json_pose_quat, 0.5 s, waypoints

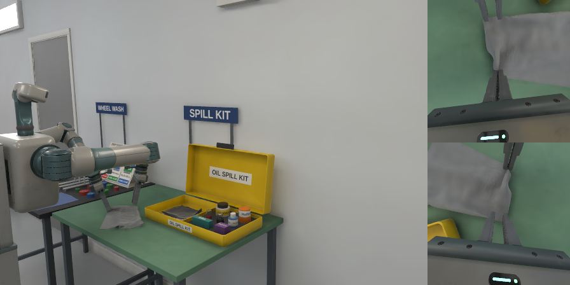R 624 74 52, -22 10 -97, 42 91 0, 20. L 495 141 33, 28 -13 -95, -42 -91 0, 3. Base. Camera -503 -1559 697, 73 66 -16, 67 -74 -1
{"right": {"position": [0.624, 0.074, 0.052], "rotation": [0.118, -0.216, -0.969, -0.027], "gripper": 0.020}, "left": {"position": [0.495, 0.141, 0.033], "rotation": [0.035, 0.965, -0.214, 0.151], "gripper": 0.003}, "base": [0.000, 0.000, 0.000]}

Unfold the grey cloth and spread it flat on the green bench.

{"right": {"position": [0.557, 0.014, 0.082], "rotation": [0.047, -0.289, -0.956, -0.012], "gripper": 0.031}, "left": {"position": [0.496, 0.141, 0.033], "rotation": [0.034, 0.965, -0.214, 0.151], "gripper": 0.005}, "base": [0.000, 0.000, -0.001]}
